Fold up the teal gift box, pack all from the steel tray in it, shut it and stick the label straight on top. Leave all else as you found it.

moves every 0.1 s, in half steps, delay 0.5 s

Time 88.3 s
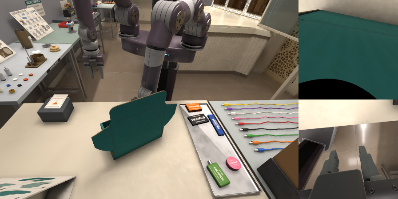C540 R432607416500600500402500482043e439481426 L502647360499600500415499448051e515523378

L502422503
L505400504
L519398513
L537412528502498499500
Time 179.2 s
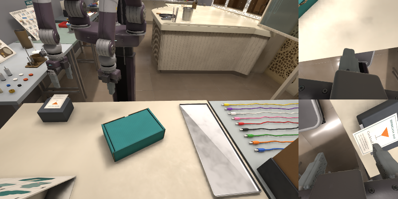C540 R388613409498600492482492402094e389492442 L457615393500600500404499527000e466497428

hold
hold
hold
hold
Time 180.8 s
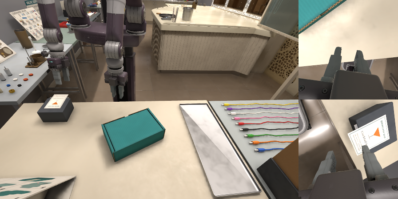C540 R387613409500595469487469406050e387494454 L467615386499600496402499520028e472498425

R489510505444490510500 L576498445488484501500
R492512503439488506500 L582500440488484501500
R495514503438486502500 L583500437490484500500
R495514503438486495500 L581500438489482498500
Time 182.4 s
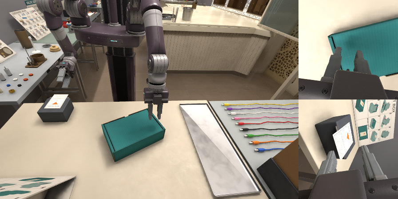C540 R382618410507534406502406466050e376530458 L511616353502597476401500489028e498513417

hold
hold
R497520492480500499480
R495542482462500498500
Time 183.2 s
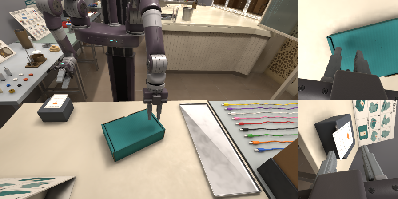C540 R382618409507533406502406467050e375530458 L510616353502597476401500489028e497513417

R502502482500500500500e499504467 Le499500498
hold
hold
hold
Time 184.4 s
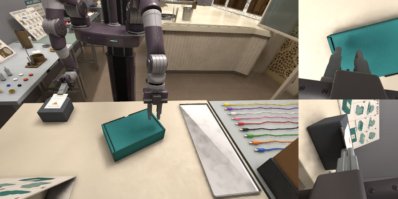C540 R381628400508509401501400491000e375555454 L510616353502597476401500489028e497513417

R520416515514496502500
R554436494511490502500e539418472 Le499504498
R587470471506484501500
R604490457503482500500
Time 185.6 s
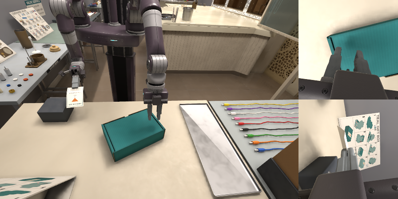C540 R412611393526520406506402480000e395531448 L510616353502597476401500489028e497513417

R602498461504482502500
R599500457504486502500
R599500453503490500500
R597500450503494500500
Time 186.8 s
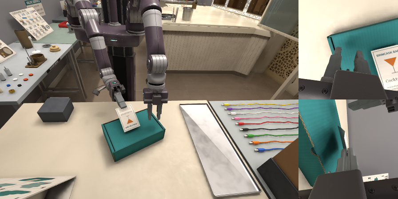C540 R477612364549525417513403478000e426541445 L510616353502597476401500489028e497513417

hold
hold
hold
hold
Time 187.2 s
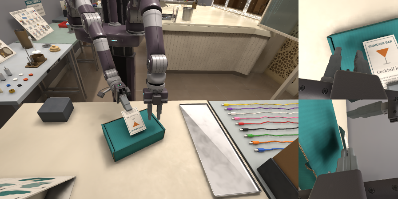C540 R483612360549526417513403478000e429545445 L510616353502597476401500489028e497513417

R498514494 L476502487
R501532487 L458508471500498500500
R500538490 L449512465
R499532496 L448512463
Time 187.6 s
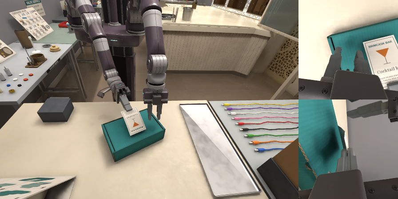C540 R483612360549526417513403478000e429545445 L510616353502597476401500489028e497513417

R498528501 L449512465
R498526504 L454514469499498498500
R498514504 L466530480
R498504504 L480546489
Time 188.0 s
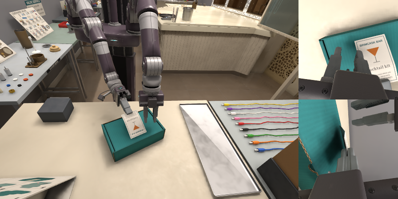C540 R484617358549526417513403478000e429550445 L505618348502597476401500489028e494516416

L490538497
L498522501
L500512503
L499510506
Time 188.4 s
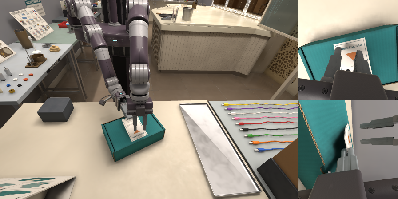C540 R484623357549526417513403477000e428558445 L495621341503597477401500488028e488524412

hold
hold
R497494502500498500512 L498508504
R498490504 L499510506
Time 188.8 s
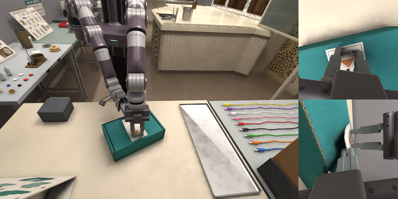C540 R484623357549526417513403478000e428558445 L493629340503597477401500488028e487533410

R490490514
R482494530
R469494551
R462504568
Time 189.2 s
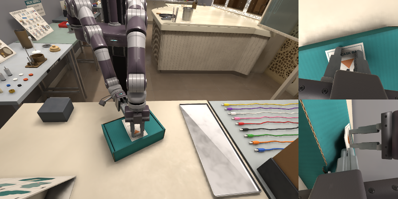C540 R484623357549526417513403477000e428559445 L493629340503597476401500488028e487533410

R469532556
R482560530
R497556502
R507536485 L497508507
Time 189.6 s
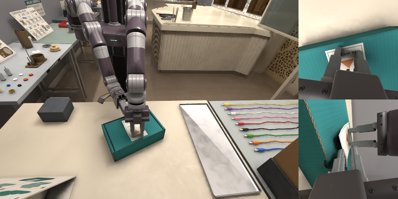C540 R482622361550526417513403478012e428554445 L493630340504597476401501488028e487534410

R506516488 L491506516
L485506528
L479508539
R502498499500500500500 L474508547
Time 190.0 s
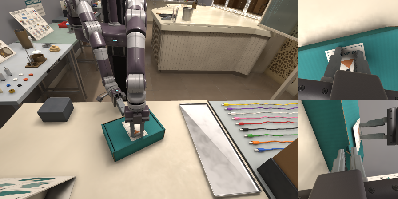C540 R476630371550526417513404477012e427555448 L493630340504597476401501488028e487534410

L473508548
L474508547
L474508547
L474508547
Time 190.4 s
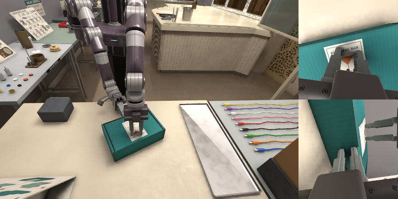C540 R477634369550526417513403478013e426561448 L492630342504597475401500488028e486531411

L475508544
L478508542
L486508529
hold
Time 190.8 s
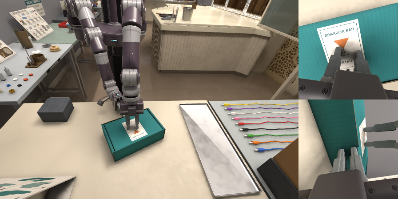C540 R477634369550526417513403478012e426562448 L487630349504597474401501488028e483524413

L499490508
R498492501500496500500 L501468509
R488468518500478500500 L514438512
R474440536500460500500 L531428530
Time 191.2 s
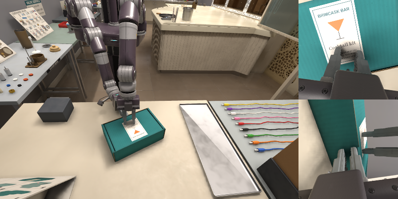C540 R477634369550526417513403478012e426562448 L482630357504597475401501488029e481520415

R462428526502454499500 L549438549
R454432500502458499500 L566456563
R440450474502470499500 L577468568
R429466457502480499500 L580470569
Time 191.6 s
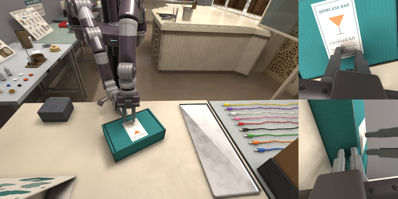C540 R477633369552526419514403478012e426561448 L483626358503597476401500488028e480517416

R422474452500484500500 L578470570
R425476455499486498500 L571470567500500500500
R451484476 L544480545
R481492494500498500500
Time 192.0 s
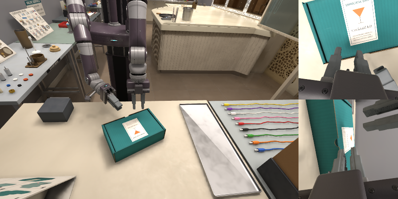C540 R469618371573526437520403483012e415545441 L495614369503597475401500488028e487503423

L503498505
hold
hold
hold
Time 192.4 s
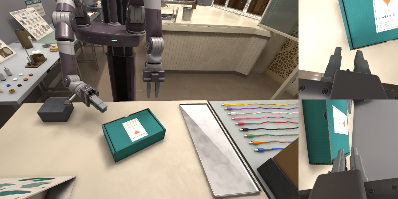C540 R455614362579526445521403485012e401544434 L509609381503597475401500488028e497494432

R498496504
R499496506
hold
R500498503 L500498503
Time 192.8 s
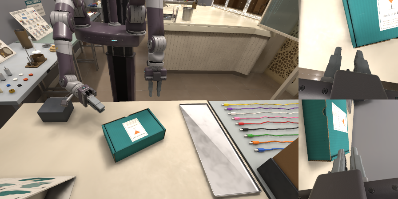C540 R453613360580526446521403485012e399543433 L511608383503597476401500488028e498493433

hold
hold
hold
hold
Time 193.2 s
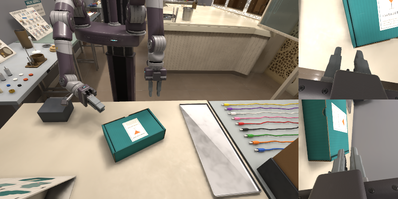C540 R453613361580526446521403485012e399543433 L511608383503597476401500488028e498493433

hold
hold
hold
hold
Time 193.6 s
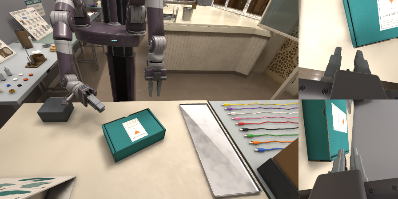C540 R453613361580526446521403485012e399543433 L511608383503597476401500488028e498493433

hold
hold
hold
hold
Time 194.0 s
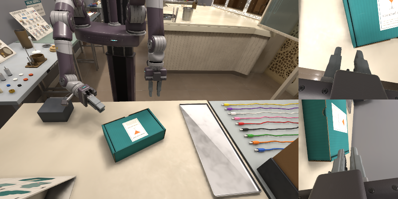C540 R453613361580526446521403485012e399543433 L511608383503597476401500488028e498493433

done
